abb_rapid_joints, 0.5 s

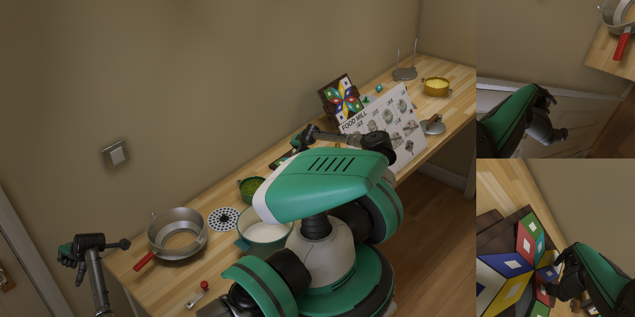R joints 90 63 -102 65 59 -38 12, 621 -568 39, 0 -46 -89, 100 2 -1, 24, tips 14 20 124, 15 74 125, 7 44 66, -10 41 58, -22 40 53. L joints 95 83 -73 104 66 -68 -1, 538 468 247, 12 44 -89, -97 25 0, 36, tips 15 -12 124, 15 -81 126, 6 -44 74, -10 -40 66, -21 -39 60. Torso joints 242. Base. Camera -488 584 1245, 65 -47 -60, -65 -75 -12
T_ROB_R: MoveAbsJ [90.4,63.4,-101.5,64.6,59.2,-38.3,12.0], vmax, fine, tool0;
T_ROB_R: g_MoveTo 24.1;
T_ROB_R: Set_thumb [14.3,19.8,124.2];
T_ROB_R: Set_index [14.7,74.3,125.4];
T_ROB_R: Set_middle [6.6,43.5,66.4];
T_ROB_R: Set_ring [-10.0,41.3,58.2];
T_ROB_R: Set_little [-22.2,40.4,53.0];
T_ROB_L: MoveAbsJ [95.0,83.2,-73.3,103.7,66.0,-68.2,-1.0], vmax, fine, tool0;
T_ROB_L: g_MoveTo 35.6;
T_ROB_L: Set_thumb [15.1,-11.8,124.4];
T_ROB_L: Set_index [15.1,-81.3,125.7];
T_ROB_L: Set_middle [6.4,-43.6,74.1];
T_ROB_L: Set_ring [-9.8,-39.8,66.0];
T_ROB_L: Set_little [-21.3,-38.7,59.6];
Set_torso [241.8];
Set_base [0.0,0.0,0.0];

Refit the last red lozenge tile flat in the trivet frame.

T_ROB_R: MoveAbsJ [93.5,64.3,-101.3,67.2,59.5,-41.7,11.3], vmax, fine, tool0;
T_ROB_R: g_MoveTo 18.2;
T_ROB_R: Set_thumb [14.4,25.2,124.2];
T_ROB_R: Set_index [14.7,68.1,125.4];
T_ROB_R: Set_middle [6.6,43.5,74.2];
T_ROB_R: Set_ring [-10.0,40.3,66.2];
T_ROB_R: Set_little [-21.5,39.4,59.6];
T_ROB_L: MoveAbsJ [95.2,83.1,-73.2,103.6,66.1,-68.4,-1.1], vmax, fine, tool0;
T_ROB_L: g_MoveTo 35.9;
T_ROB_L: Set_thumb [14.9,-11.3,124.4];
T_ROB_L: Set_index [15.2,-81.4,125.7];
T_ROB_L: Set_middle [6.4,-43.6,74.2];
T_ROB_L: Set_ring [-9.8,-39.9,66.2];
T_ROB_L: Set_little [-20.8,-38.8,59.0];
Set_torso [240.5];
Set_base [0.0,-0.2,0.0];
